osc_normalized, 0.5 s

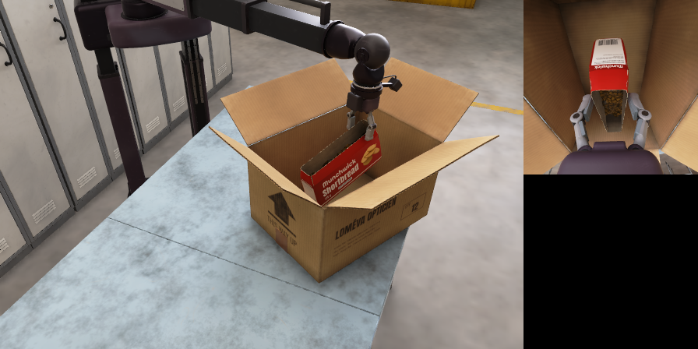R 881 383 1108, 2 -5 -100, 96 27 1, 48. Camera 1661 -111 1687, -75 24 -61, 33 94 -3

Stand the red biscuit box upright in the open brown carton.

[-0.004, -0.002, -0.315, -0.009, -0.004, 0.000, -0.10]
